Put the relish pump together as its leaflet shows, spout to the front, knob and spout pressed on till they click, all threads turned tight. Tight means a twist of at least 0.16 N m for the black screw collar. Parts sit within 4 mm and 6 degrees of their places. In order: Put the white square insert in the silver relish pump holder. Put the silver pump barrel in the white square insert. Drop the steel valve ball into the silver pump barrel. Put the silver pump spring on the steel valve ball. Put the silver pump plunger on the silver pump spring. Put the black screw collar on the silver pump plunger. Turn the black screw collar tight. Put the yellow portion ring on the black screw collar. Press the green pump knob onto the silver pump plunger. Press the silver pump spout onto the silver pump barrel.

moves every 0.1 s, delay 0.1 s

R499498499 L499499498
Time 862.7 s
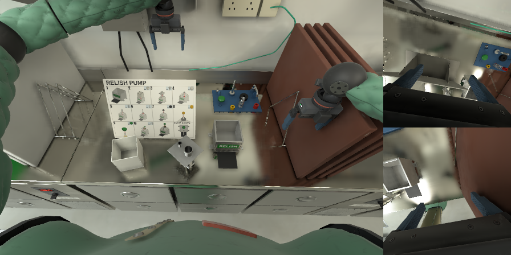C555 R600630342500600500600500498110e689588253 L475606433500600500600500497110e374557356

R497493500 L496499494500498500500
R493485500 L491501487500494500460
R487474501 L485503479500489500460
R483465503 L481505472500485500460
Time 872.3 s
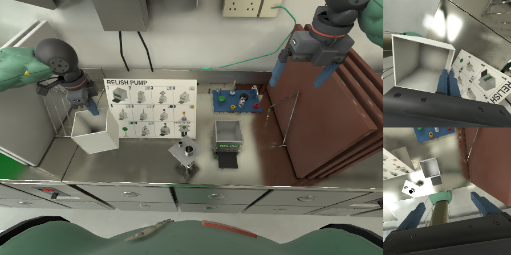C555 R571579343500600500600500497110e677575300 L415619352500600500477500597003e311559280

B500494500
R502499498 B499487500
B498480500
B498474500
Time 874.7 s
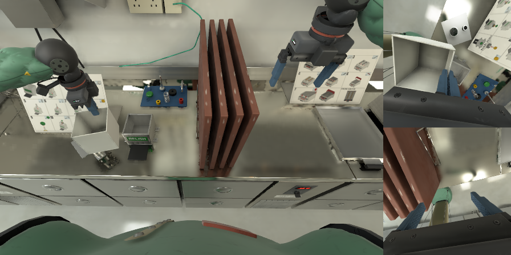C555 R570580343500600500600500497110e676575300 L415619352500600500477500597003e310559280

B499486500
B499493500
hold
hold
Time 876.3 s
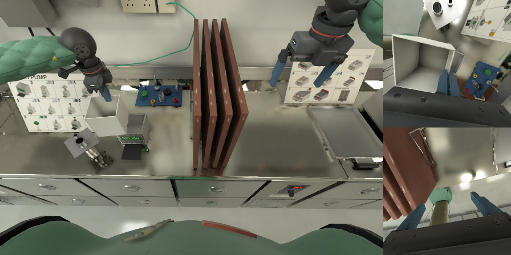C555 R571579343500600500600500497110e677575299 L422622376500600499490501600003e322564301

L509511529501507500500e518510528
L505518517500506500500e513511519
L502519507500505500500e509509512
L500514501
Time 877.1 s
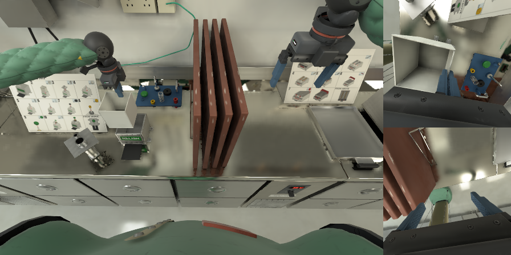C555 R571579342500600500600500497110e677575299 L425632387500600500501500600003e326568308

hold
hold
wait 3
L504507502
L507516504500500501500
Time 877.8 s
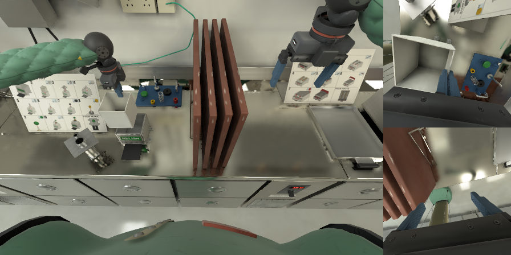C555 R571580343500600500600500497110e677575299 L425633388500600500501500600003e326568308

L509520505
L508519505
L505515503
L502510500
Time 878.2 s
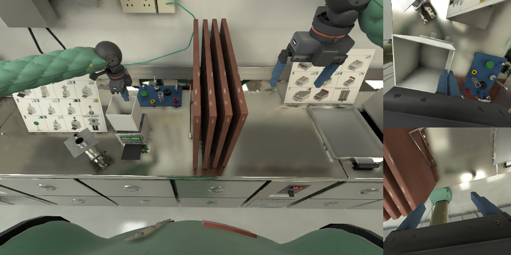C555 R570580343500600500600500497110e677575299 L428642390499600500501500600003e329572312

L500507498
L500507498
L500504499
hold
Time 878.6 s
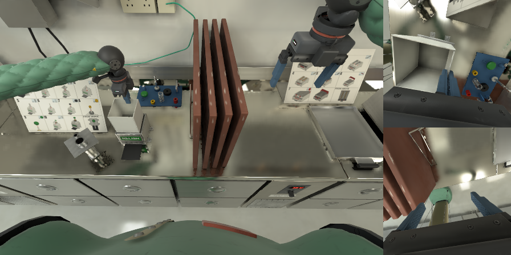C555 R571579342500600500600500497110e677575299 L428645390498600500501500600003e330574313

L500503499
hold
L500502499
L499499499
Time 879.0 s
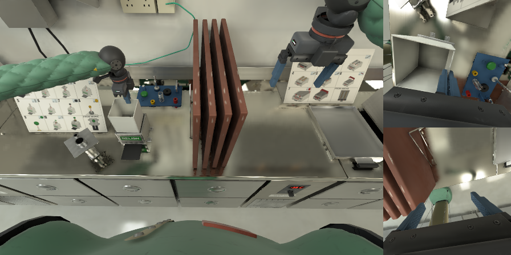C555 R570580343500600500600500497110e676575299 L428645391498600500501500600003e330574314

L500495499
L501495499
hold
L501501498
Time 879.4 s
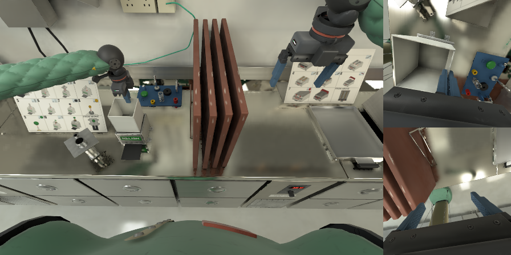C555 R571580343500600500600500497110e677575299 L429645390500600500501500600003e330574312

L501505498
L501504499
hold
hold
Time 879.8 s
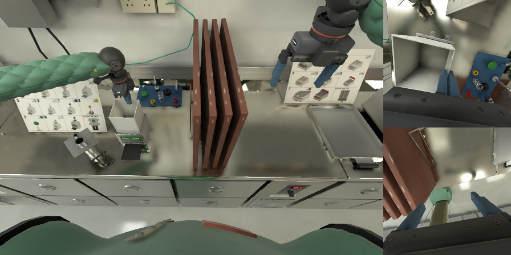C555 R571580342500600500600500497110e677575299 L429647391499600500501500600003e330575313

hold
L500506498
L500515498
L500523499
L500526499e506509506
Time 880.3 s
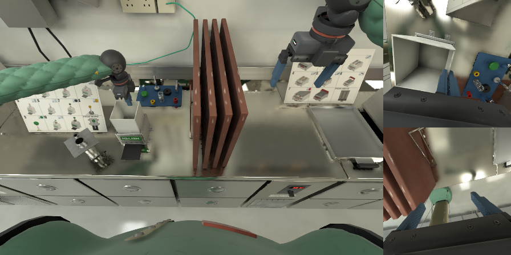C555 R570580342500600500600500497110e677575299 L429650390500600500501500600003e331577313

L500526498
L500523499
L500520499
L500514499
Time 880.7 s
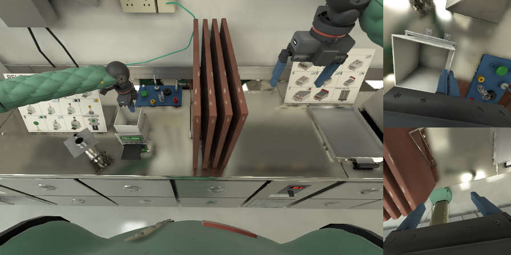C555 R570579342500600500600500497110e677575299 L429662390499600500501500600003e332580313

L500510498
L500506499
L500502499
L500500499
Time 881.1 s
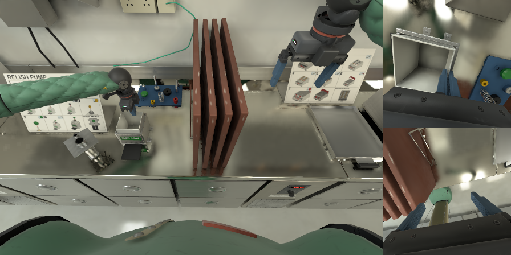C555 R571579342500600500600500497110e677575299 L429668390500600500501500600003e333582313

hold
hold
L500498499500500500500
hold
hold
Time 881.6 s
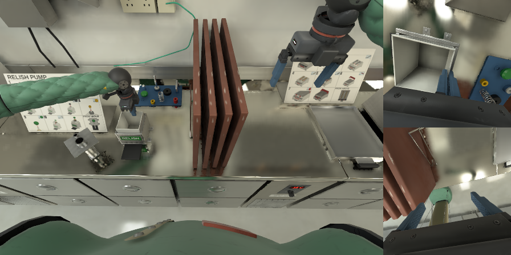C555 R571579343500600500600500497110e677575299 L429668391500600500502500600003e333583313

hold
L500499499500500500518
hold
hold
hold
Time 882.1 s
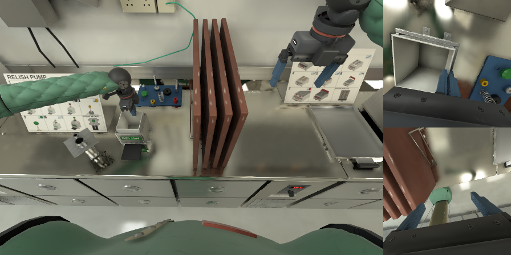C555 R571579342500600500600500497110e677575299 L429668391500600500502500600013e333583313

L500494499
L500484499
L498474497500498500532
L493466492500493500500
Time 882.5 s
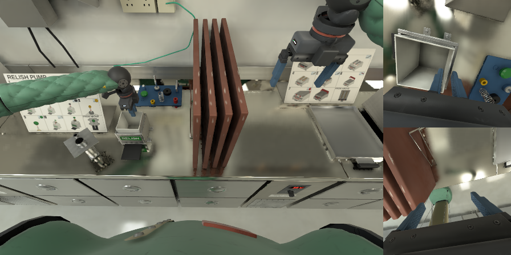C555 R571579343500600500600500497110e677575299 L429665390500600500502500600021e332582313

L484466483500488500500
L472473473500485500500
L464481466500485500500
L460485463500484500500
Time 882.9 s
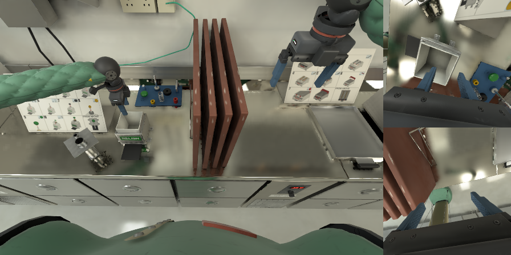C555 R570579342500600500600500497110e676575299 L422652384500600500486500599053e325575304

L460486463500484500500
L460487463499484500500
L461487463499484500500
L462486464500485500500
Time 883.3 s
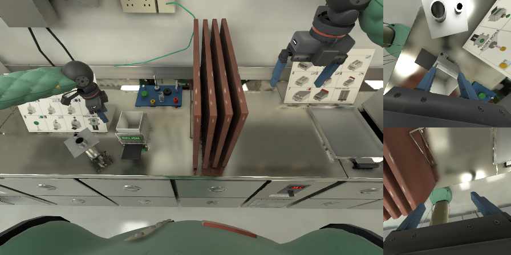C555 R571579343500600500600500497110e677575299 L404646368500600500462500593053e314568283

L463486465500485500500
L464488466499485500500
L468492469499486500500
L480502478500488500500
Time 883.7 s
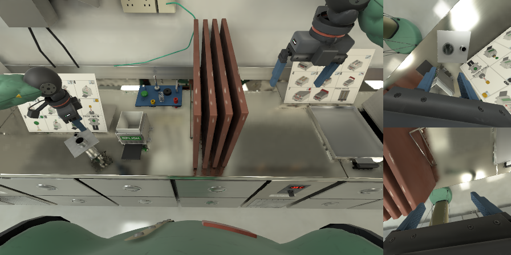C555 R571579343500600500600500497110e677575300 L385640352500600500439500579053e306555255

L488512488500490501500
L495517494499493501500
L499515498500496500500
L501507499500498500500
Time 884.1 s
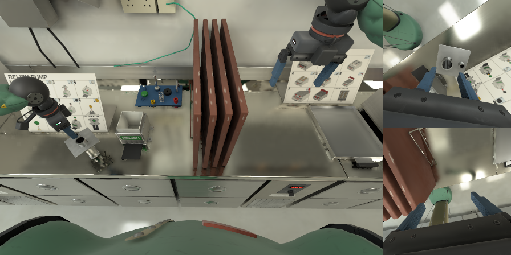C555 R571579344500600500600500497110e677575301 L381645347500600500430500571053e305555253

L501500498
hold
hold
hold
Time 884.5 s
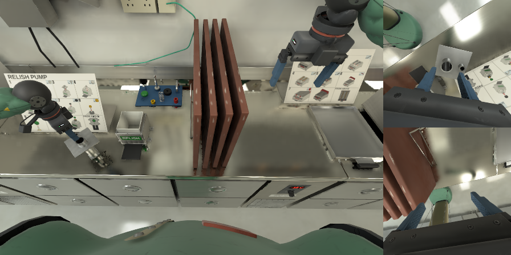C555 R571579343500600500600500497110e677575300 L380647347500600500428500570053e305555252

hold
hold
hold
L501509499
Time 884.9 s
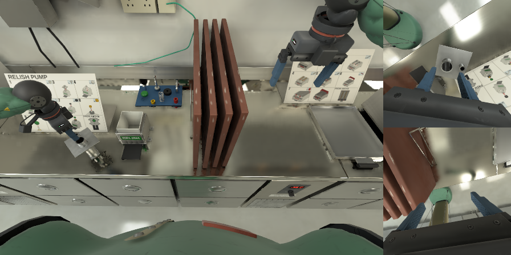C555 R571579343500600500600500497110e677575300 L380647347500600500428500570053e305555252

L501521500
L502530500
L502533500
L501527499
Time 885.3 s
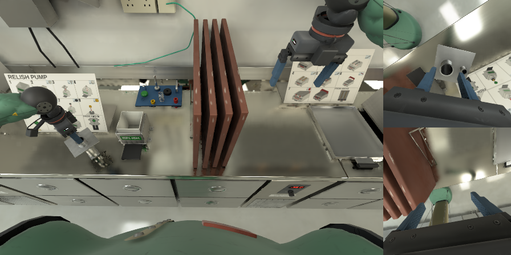C555 R571579343500600500600500497110e677575300 L381656348500600499428500570053e306558255

L501519499
L500509499
L501502498
hold
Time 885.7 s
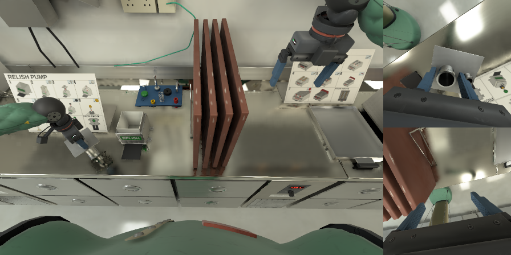C555 R571579343500600500600500497110e677575300 L381666348500600499428500570053e307561258

L501498498501500500460
L501498499500500500460
L501498499500500500460
L501499500500500500463
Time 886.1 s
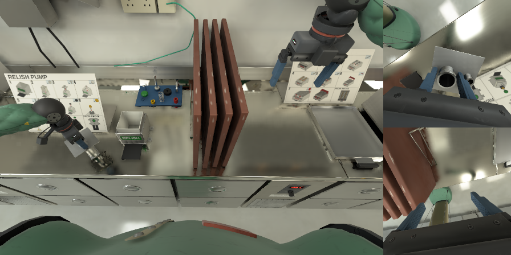C555 R571579343500600500600500497110e677575300 L381666347500600500428500570038e306561258

hold
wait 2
L500498499
hold
hold
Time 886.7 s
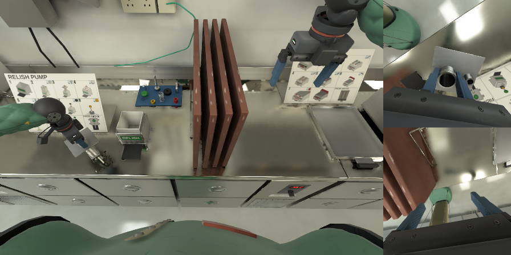C555 R571579343500600500600500497110e677575300 L381666348500600500428500570038e306561258

hold
L501491499500498500500
L501482499500495500500
L502476500501490501500
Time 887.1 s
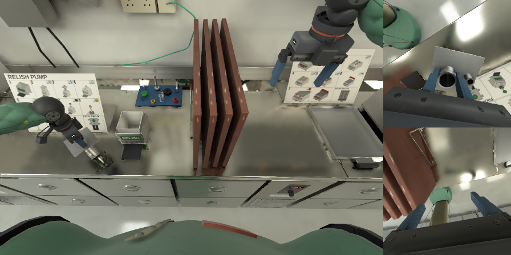C555 R571579343500600500600500497110e677575300 L381664347500600499427501568038e307560257

L504472501501485501500
L506472502501483500500
L507473503501482500500
L508474505500481501500
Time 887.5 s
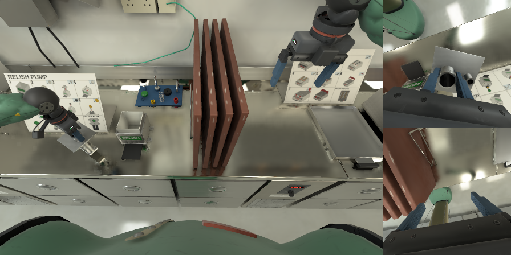C555 R571579343500600500600500497110e677575300 L382653348500600500413500550038e306558256

L510475507500481500500
L511476508501482500500e502501514
L511476507501482501500e502500514
L512476508501481501500
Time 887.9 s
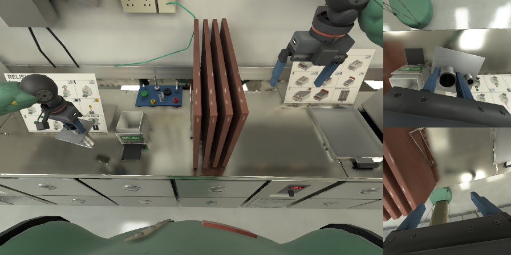C555 R571579343500600500600500497110e677575300 L386644351500600500403500523038e306557258

L513478507500481500500
L514479508500482500500
L514480509501482501500
L515483510500482500500
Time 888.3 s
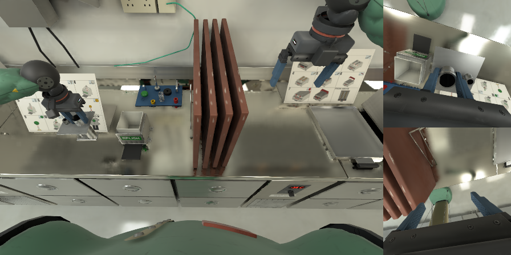C555 R571579343500600500600500497110e677575300 L391635355500600500400500494038e307558263

L516484511500481500500
L516486511501481501500
L518487511501482501500
L519488512500482500500
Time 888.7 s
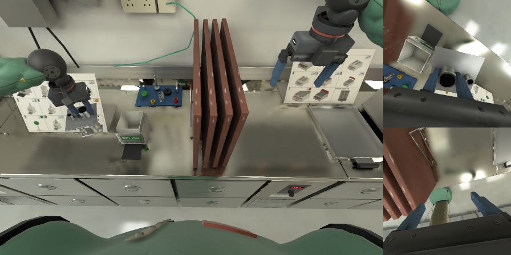C555 R571579343500600500600500497110e677575299 L398630360500600500406500465038e309560270

L519489513500482500500e510507530
L520491513500482500500e511506531
L520492513500482501500e512507532
L520492514500481501500e513509532
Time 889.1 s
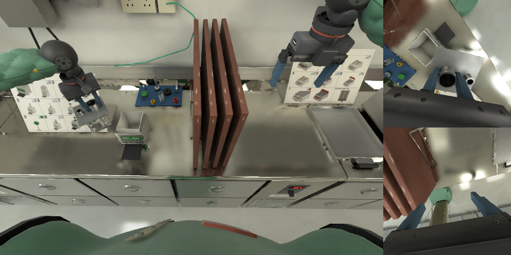C555 R571579343500600500600500497110e677575299 L406627367500600499420500440038e312562280

L521492514500481500500e513507531
L521492514500481500500
L520492513501482501500
L520492513500482501500
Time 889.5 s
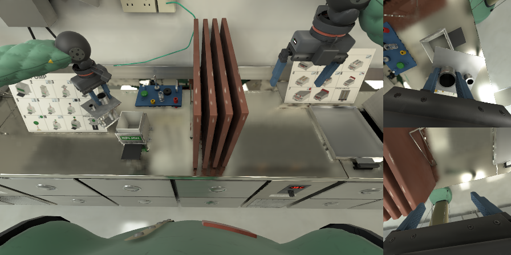C555 R571579343500600500600500497110e677575299 L415625373500600499441500420038e317565291

L520492513500482500500
L518493512500483500500
L516495510500484500500
L513498508500486500500
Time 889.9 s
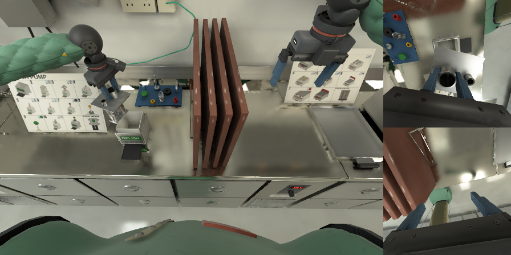C555 R571579343500600500600500497110e677575299 L423623379500600500465500406038e322567301

L509500505500489500500
L506501503500490500500
L505503502500490500500
L504506501499489500500
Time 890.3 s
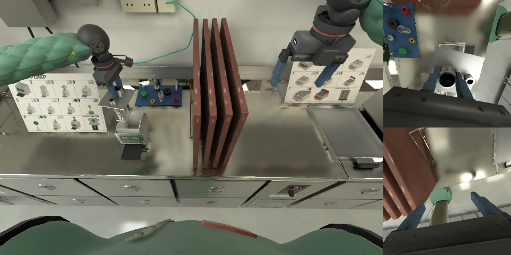C555 R571579342500600500600500497110e677575299 L426625382500600500482500402038e325569305

L503509500499488500500
L502509500500491501500
L500508499500494501500
L500503498
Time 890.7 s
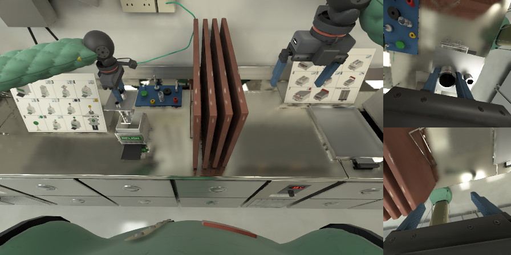C555 R571579342500600500600500497110e677575299 L428630383500600500497500400038e326572307

hold
L500496498500499500500
hold
hold
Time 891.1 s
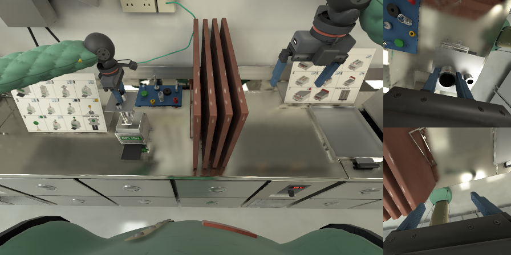C555 R571579342500600500600500497110e677575299 L427631382500600500499500400038e326572307

hold
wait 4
L500503499
L499510498500501500500
L499513498e504505504
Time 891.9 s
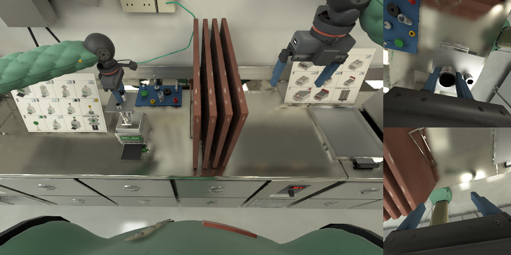C555 R571579342500600500600500497110e677575299 L427632383500600500499500400038e326573307

L500513498e504504505
L501515498e505508505
L501519498499500500500e504510504
L500525498e505512504
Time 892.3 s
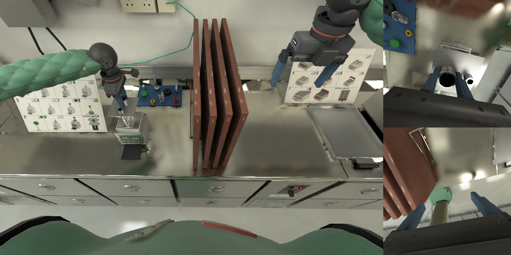C555 R571579342500600500600500497110e677575299 L427640382500600500498500400038e326575306

L500529497e506512505
L500527497
L500519497
L501513497
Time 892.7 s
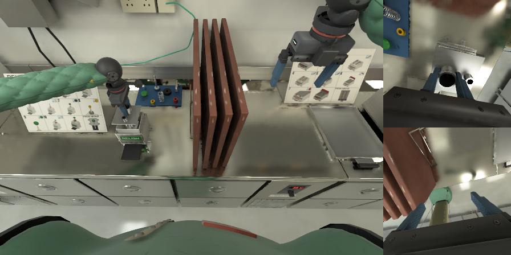C555 R571579342500600500600500497110e677575299 L427653382500600500498500400038e327579306

L501507498
L501506499
L500505499
L500502499
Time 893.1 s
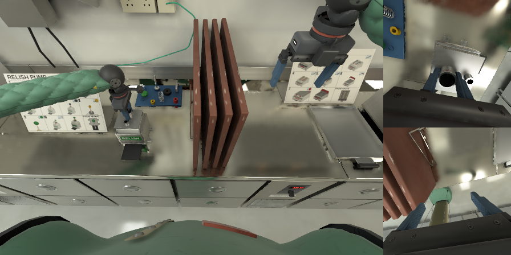C555 R571579342500600500600500497110e677575299 L427659382500600500498500400038e328582306

hold
hold
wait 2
L500500499
L500503499
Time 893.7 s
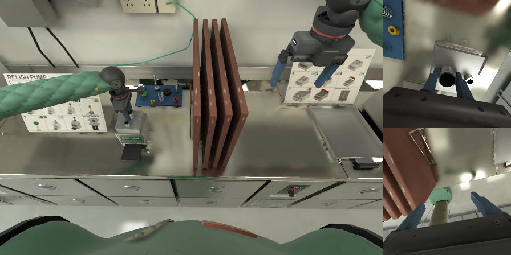C555 R571579342500600500600500497110e677575299 L427660382500600500498500400038e328583306

hold
L501500498
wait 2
L500497499
hold
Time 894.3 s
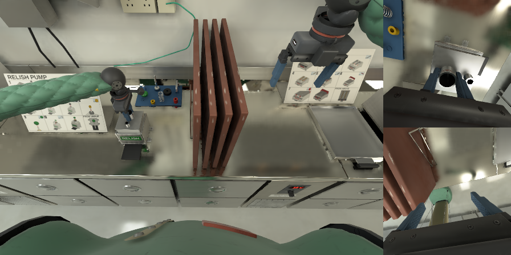C555 R571579343500600500600500497110e677575299 L427661382500600500498500400038e328583306

hold
L500497499500500500500
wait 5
L501498498500500500512
hold
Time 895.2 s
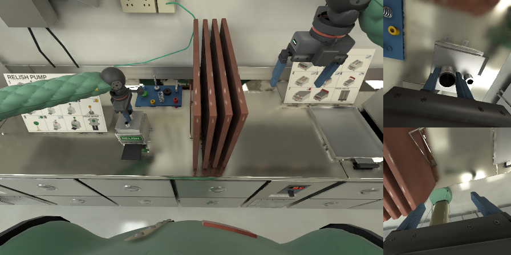C555 R571579343500600500600500497110e677575299 L427661382500600500498500400038e328583306

hold
L500498499
hold
hold
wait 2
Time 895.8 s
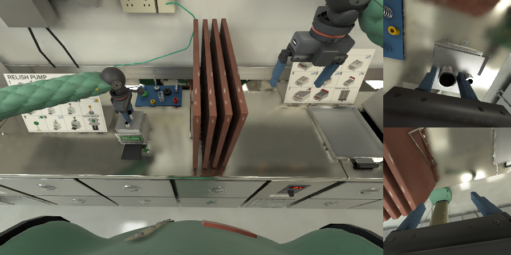C555 R571579343500600500600500497110e677575299 L427661382500600500498500400050e328583306

Le503498506
Le503490509
Le503485511
Le503482512
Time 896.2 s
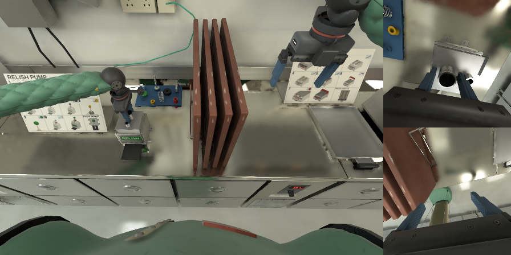C555 R571579343500600500600500497110e677575299 L427661382500600500498500400050e328581307

Le504484512
Le505485512
Le505484512
Le505483512
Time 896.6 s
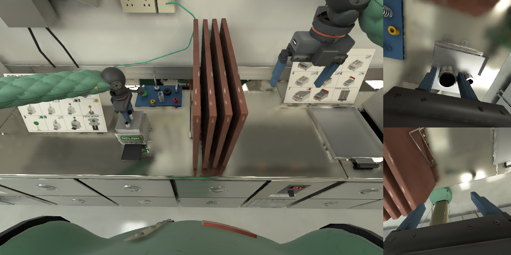C555 R571579343500600500600500497110e677575299 L427661382500600500498500400050e328571311

Le506482513
Le506481513
Le507482513
Le508484513
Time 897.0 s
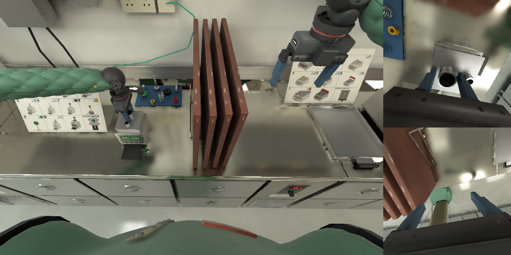C555 R571579343500600500600500497110e677575299 L427661382500600500498500400050e329564313

Le507483512
Le508481513
Re498504503 Le510480514
Le510482514
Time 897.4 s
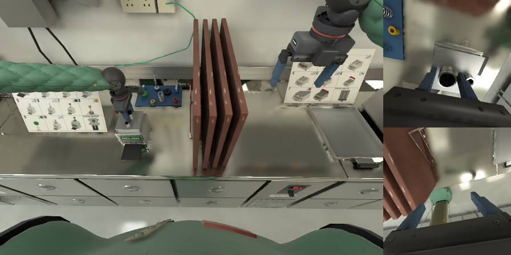C555 R571579343500600500600500497110e677575299 L427661382500600500498500400050e330555317

Re498503503 Le510481514
hold
hold
hold
